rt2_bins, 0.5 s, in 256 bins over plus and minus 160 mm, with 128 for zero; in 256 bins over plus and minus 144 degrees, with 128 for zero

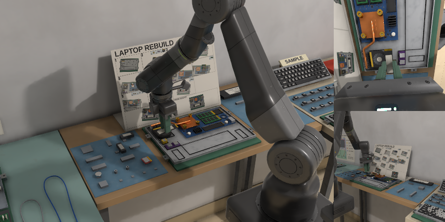R 519 143 63, 1 -9 -100, -100 -2 -1, 17. Base. Camera -507 653 835, 76 -38 -52, -45 -89 -1

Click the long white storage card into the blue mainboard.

0 120 29 128 131 129 128 255 128 128 128
